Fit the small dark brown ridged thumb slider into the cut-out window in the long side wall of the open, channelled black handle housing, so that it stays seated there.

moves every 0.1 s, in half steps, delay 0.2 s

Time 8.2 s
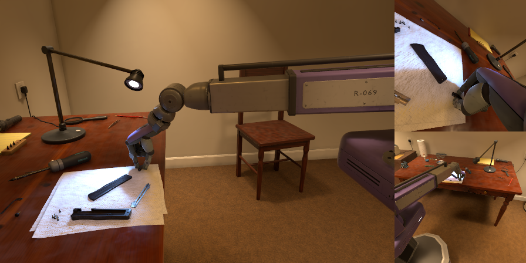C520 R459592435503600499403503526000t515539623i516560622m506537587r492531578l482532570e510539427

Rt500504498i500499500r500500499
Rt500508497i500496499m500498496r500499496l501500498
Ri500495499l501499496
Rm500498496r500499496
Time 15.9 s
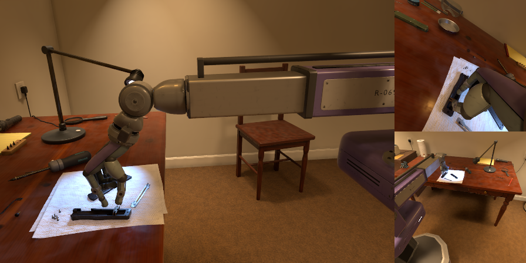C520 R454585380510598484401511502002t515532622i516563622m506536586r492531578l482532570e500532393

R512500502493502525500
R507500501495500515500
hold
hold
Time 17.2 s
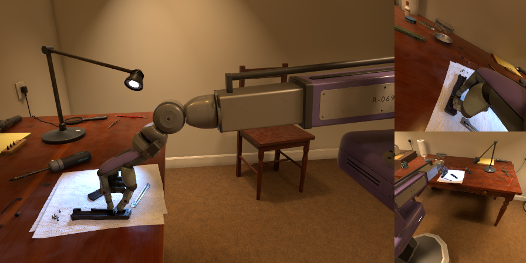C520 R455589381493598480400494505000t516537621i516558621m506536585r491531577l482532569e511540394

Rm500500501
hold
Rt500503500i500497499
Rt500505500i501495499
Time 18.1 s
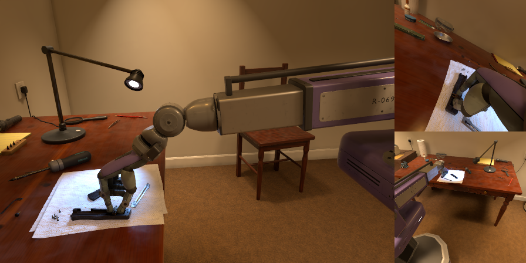C520 R455590381493598480400494505000t515537622i516563622m506536587r491531579l482533570e511541394

Rt499496501i499504500m500501502r500500501l500500502
Rt500500501i500499500m500501502r500501501l500501503
Rt500504499i501495499m500499497r500500497l500500499
Rr500499496l501499496
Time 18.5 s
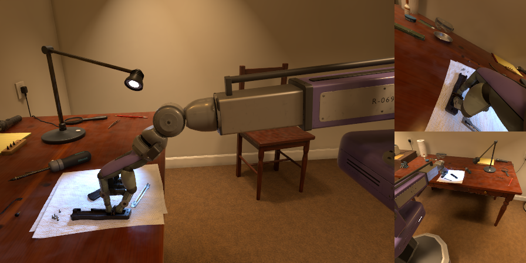C520 R455590381493598480400494505000t515538621i516564622m506536585r492531577l482532568e511541394

Rr500499496
Rm501498496r500499496l501500496
Rm501499496r500499496l501500496
R503494501m500499496r500499496
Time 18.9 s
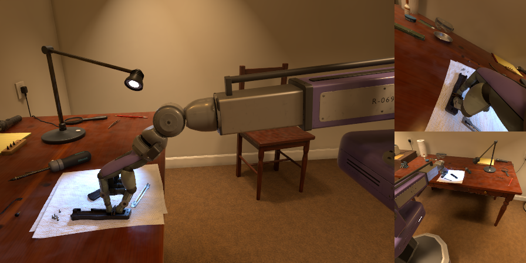C520 R455590381493598480400494505000t516540621i516561622m506534581r492530573l483531564e511541394

R501490502500502500500m500499496r500499496l501500497
R501488502500510500500m500499496r500499496
R500490500499520498500m500499496r500500496
R498490501499530498500m500500496
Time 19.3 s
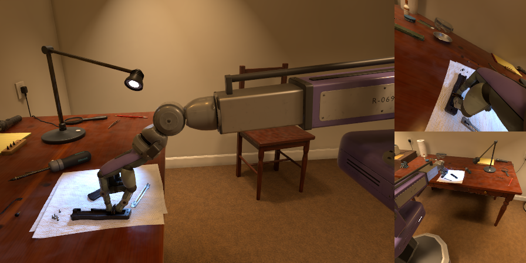C520 R455589381492598481401494509000t516540621i516561622m507533576r492529568l483531560e512540394

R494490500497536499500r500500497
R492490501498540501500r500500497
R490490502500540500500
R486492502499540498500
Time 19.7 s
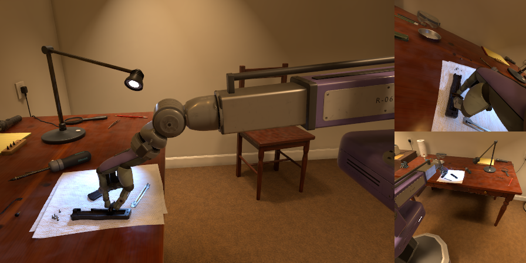C520 R453588381488598482406495535000t515540621i516561622m507533573r492529567l483531559e512539388

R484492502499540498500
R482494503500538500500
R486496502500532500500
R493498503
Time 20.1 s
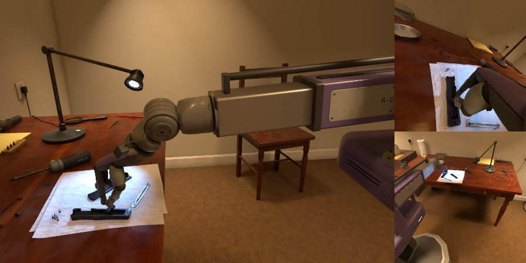C520 R450586382485598485417496556000t516543619i517558621m507533573r492529566l483531559e507537381

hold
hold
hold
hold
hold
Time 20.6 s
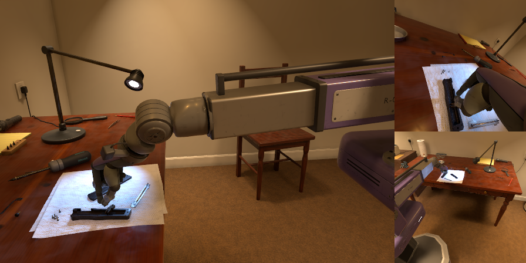C520 R449586382484598486422496562000t516543619i517558621m507533573r492529566l483531559e506537379

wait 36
R504496500501492502500t499489503i499505501m500502508r499501507l500500507
R507496501501484504500
R511496500504476505500m500503509
R512498502505472507500m499502507r500501503l500500503
R513498501505472507500t500499500m499501506r500501503l500500502
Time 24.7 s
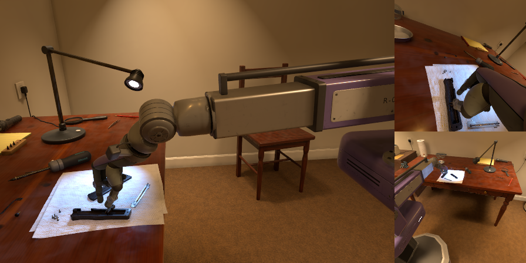C520 R450586382484598486416494554000t515533622i516563622m507535581r491530574l483531565e508538381

R512500502504472505500r500501503l500501502
R511500500504476505500r500501503l500501502
R506500500501482504500l500501502
R504498500l500501504
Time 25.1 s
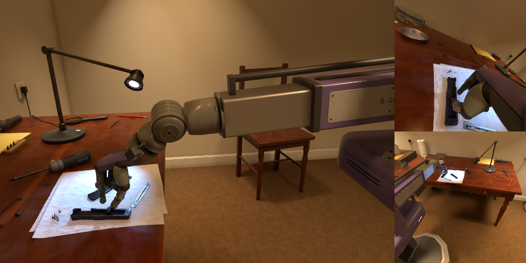C520 R452587382483598486407489536002t515533622i516563622m506536586r492531577l483531567e512539385

hold
R503498501501500502500
hold
R501498502500500500500
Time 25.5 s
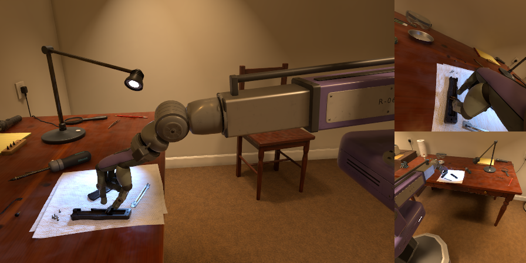C520 R452587381482597486406488533002t515533622i516563622m506536586r492531579l482532570e513539386

R501500502500500500500t500501500i500501500
R500504500505498502500i500499500
R502508499506496504500i499500500
R502510499505496502500i500501500
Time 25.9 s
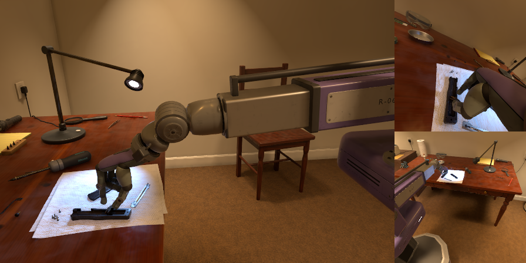C520 R452587381482597487406487532001t515533622i516563622m506536586r492531579l482532570e513540386

R501510502t500501500i500501500
R501510502t501506498i501495499m501500499r500499497l500500499
R501508502501500502500t501500500i500499500m501500500r500500499l500500501
R501504502t500501499i499502500l500500501
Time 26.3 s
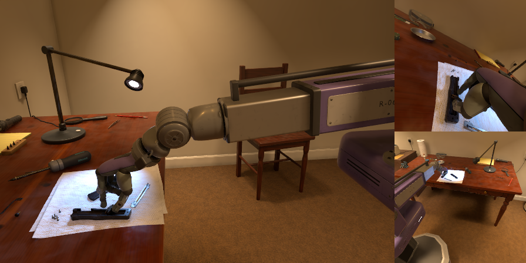C520 R452590381481598489406485530000t515535622i516562622m506536586r492531579l482532570e514542385

R502502499t500504499i500499500m500499498r500499497l501500498
Rt500506498i501495499m500498496r500499496l501499496
Rt500498501i500499500m499501501r499500500l500501501
R501498502t500497501i500499500r500501502
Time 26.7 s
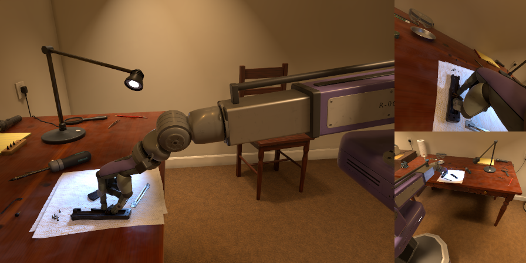C520 R452591381480597490406484530000t515538621i516561622m507535585r492531576l482532568e514544385

Rt500502499i500495499m500501501r500500501l500501502
Rt500506498i501492498m501498496r500499496l501499496
Rt500507498l502499496
Rm500498496r500499496l502499496
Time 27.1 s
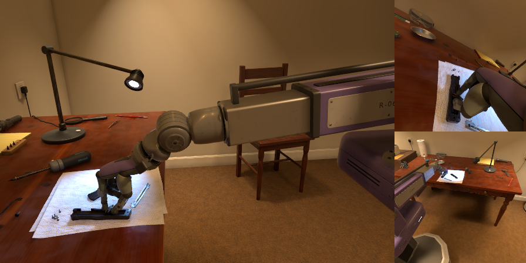C520 R452591381480598490406484530000t515537621i516559622m506536585r491531577l482532569e514544385

Rm500498496r500499496l501499496
Rt501506498m500499496r500499496
Rm500499496r500499496l501500497
Rm500499496r500499496l501500497
Rm500499496r500499496
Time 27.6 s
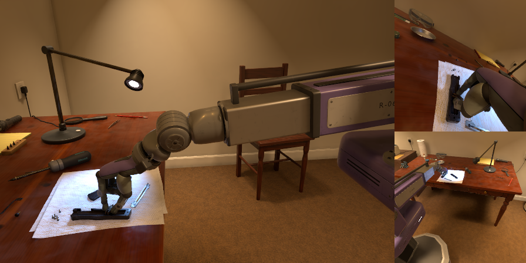C520 R452591381480598490406484530000t515538621i516559622m507532576r492529569l484531560e514543385

hold
R503494501m500500497r500500497l500500499
R503490501500502500500
R501488502497510499500
R498488501497520499500
R496488501495530498500m500500499r500500497
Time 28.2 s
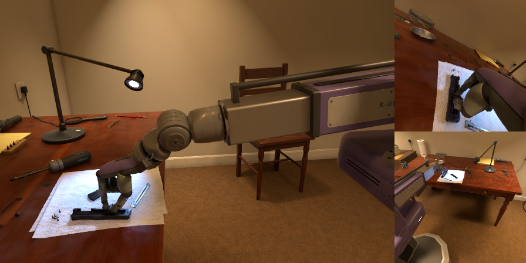C520 R452590381480598490406484531000t515538621i516559622m507533574r492529568l483530559e514542385

R493488503495536498500
R489490504495538498500
R486492502495538498500
R484492502493538499500
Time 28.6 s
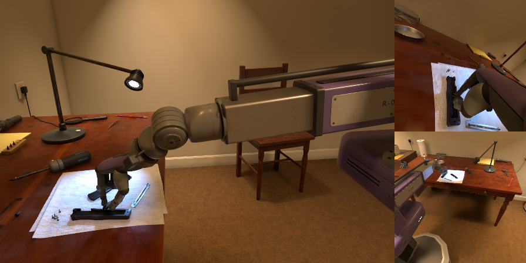C520 R450588382480597490415487551000t515538621i516559622m507533573r492529566l483530558e510540379

R482494503493538499500
R479494506494538496500
R478496504494538496500
R478498504495538498500
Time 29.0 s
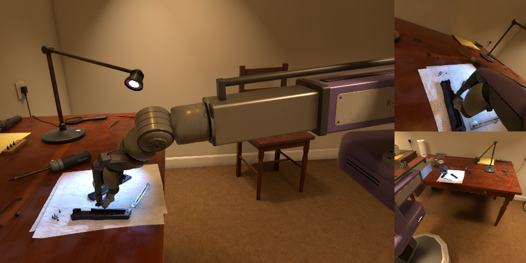C520 R446586383479597492435492575000t515538621i516559622m507533573r492529566l483530558e502539373

R480500504495538498500
R480500504495538498500
R481500506495538498500
R483500505494538496500
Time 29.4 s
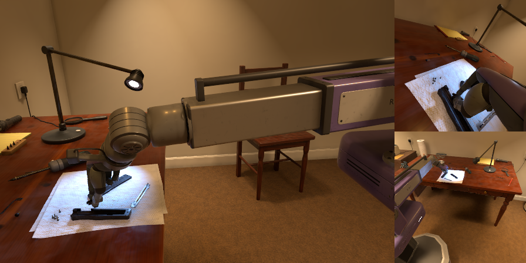C520 R442587383479597493454496589000t515538621i516559622m507533573r492529566l483530558e492538368

R486500503492536497500
R488502503493538499500
R490502502495536498500
R494502502497530497500
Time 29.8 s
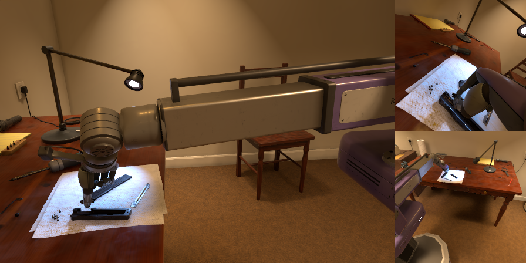C520 R438587384478597494483502599000t515538621i516559622m507533573r492529566l483530558e482537365

R498500501497522497500
R501498502497512499500
hold
R503498501t502506498r500501498
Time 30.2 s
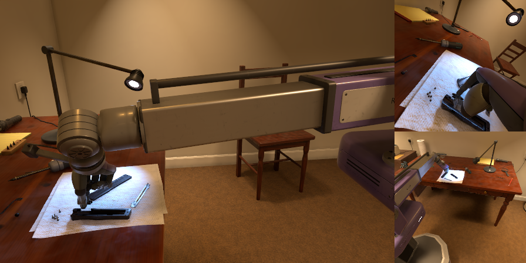C520 R437588384479598496500504600000t515538621i516559622m507533573r492529566l483530558e476537364

hold
hold
R501502502491506495500
R499508503486510491500
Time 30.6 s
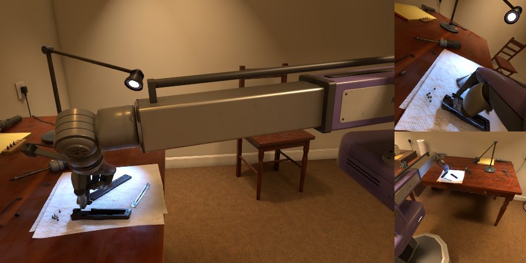C520 R437588384479598496500504600000t516538621i516559622m507533573r492529566l483530558e476537364

R499510503488508492500
R501510502
hold
hold
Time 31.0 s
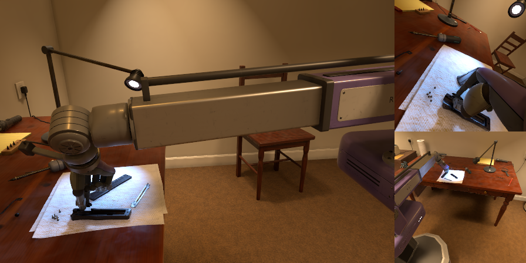C520 R437590384483598490505511599000t516538621i516559622m507533573r492529566l483530558e473537366

hold
R501498502503496497500
R501498502506492493500
hold
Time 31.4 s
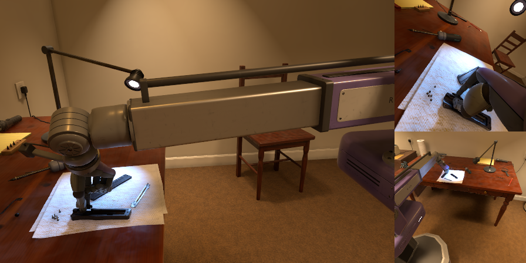C520 R437590384484598490505511599000t516538621i516559622m507533573r492529566l483530558e472537366

R501500502501496497500
hold
hold
hold
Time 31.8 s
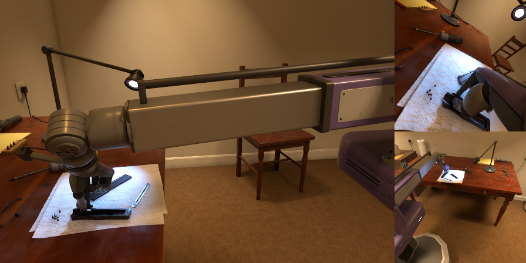C520 R437591384487599492501509600000t516538621i516559622m507533573r492529566l483530558e472537366

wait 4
R502500499
hold
R503502501
R501502502
R501502502
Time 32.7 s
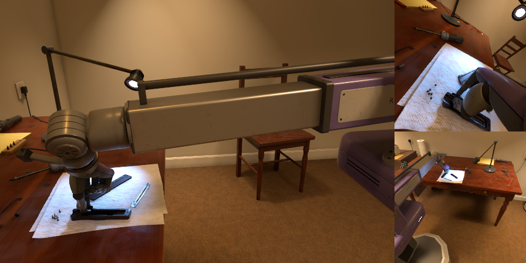C520 R437591384487599492501509600000t516538621i516559622m507533573r492529566l483530558e472538366

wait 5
Rt500506498
hold
hold
Rt500503499i500497499r500500499
